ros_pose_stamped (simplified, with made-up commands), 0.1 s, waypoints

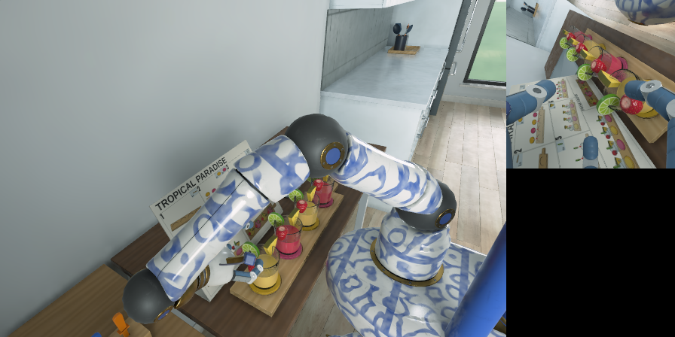R 364 240 218, 1 -91 -42, -1 42 -91, 79, tips 0 -48 147, 41 24 147, -41 24 146. Base. Camera 82 591 691, 49 -70 -52, -83 -56 -4
pose: {position: {x: 0.3642, y: 0.2395, z: 0.2184}, orientation: {x: -0.005, y: 0.843, z: -0.538, w: 0.003}}
gripper: {position: 0.0795}
thumb: {thumb_x: 0.0000, thumb_y: -0.0483, thumb_z: 0.1469}
index: {index_x: 0.0408, index_y: 0.0238, index_z: 0.1469}
middle: {middle_x: -0.0413, middle_y: 0.0238, middle_z: 0.1465}
base: {forward: 0.0000, left: 0.0000, turn_left: 0.000}

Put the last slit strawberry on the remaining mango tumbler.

pose: {position: {x: 0.3642, y: 0.2411, z: 0.2222}, orientation: {x: -0.009, y: 0.842, z: -0.540, w: 0.000}}
gripper: {position: 0.0801}
thumb: {thumb_x: 0.0000, thumb_y: -0.0485, thumb_z: 0.1469}
index: {index_x: 0.0411, index_y: 0.0241, index_z: 0.1469}
middle: {middle_x: -0.0416, middle_y: 0.0242, middle_z: 0.1465}
base: {forward: 0.0000, left: -0.0002, turn_left: 0.000}
